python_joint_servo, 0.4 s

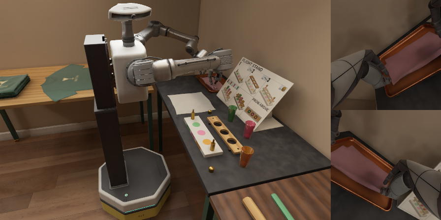R joints 94 23 -95 99 54 -76 108, 651 110 56, 0 0 -100, 100 -4 0, 4, tips 16 36 134, 17 65 135, 7 48 80, -11 44 71. L joints 78 76 -84 99 -112 48 -130, 657 313 57, 0 0 -100, -100 4 0, 1, tips 16 -38 134, 17 -63 135, 6 -47 80, -11 -44 71. Torso joints 633. Base. Camera -53 -1077 670, 23 81 -54, 96 -27 0
right.servo_j([1.640, 0.394, -1.652, 1.730, 0.936, -1.331, 1.892])
right.gripper.move(0.004)
right.move_thumb(0.016, 0.036, 0.134)
right.move_index(0.017, 0.065, 0.135)
right.move_middle(0.007, 0.048, 0.080)
right.move_ring(-0.011, 0.044, 0.071)
left.servo_j([1.362, 1.328, -1.458, 1.729, -1.954, 0.844, -2.271])
left.gripper.move(0.001)
left.move_thumb(0.016, -0.038, 0.134)
left.move_index(0.017, -0.063, 0.135)
left.move_middle(0.006, -0.047, 0.080)
left.move_ring(-0.011, -0.044, 0.071)
torso.move(0.633)
base.move(0.000, 0.000, 0.000)

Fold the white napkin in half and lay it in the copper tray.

right.servo_j([1.706, 0.421, -1.590, 1.684, 1.034, -1.340, 1.791])
right.gripper.move(0.020)
right.move_thumb(0.014, 0.025, 0.133)
right.move_index(0.016, 0.077, 0.135)
right.move_middle(0.007, 0.047, 0.080)
left.servo_j([1.432, 1.324, -1.424, 1.655, -1.830, 0.910, -2.390])
left.gripper.move(0.018)
left.move_thumb(0.014, -0.025, 0.134)
left.move_index(0.016, -0.076, 0.135)
left.move_middle(0.006, -0.048, 0.080)
left.move_ring(-0.011, -0.044, 0.072)
torso.move(0.631)
